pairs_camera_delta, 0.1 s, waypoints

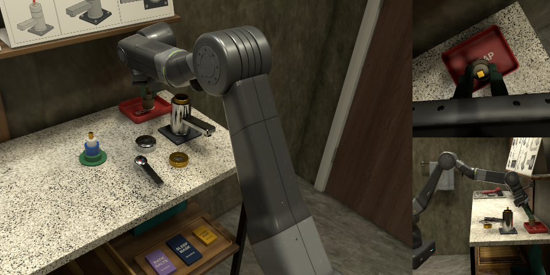R -165 -128 1190, -22 46 86, 95 -11 30, 22. Base. Camera 1471, 8 -82 -56

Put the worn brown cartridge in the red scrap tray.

position x=-3 y=+14 z=+13 rotation rx=+0.2 ry=-0.1 rz=+0.1 grip=-22 | base forward=+0 left=+0 turn_left=+0.0
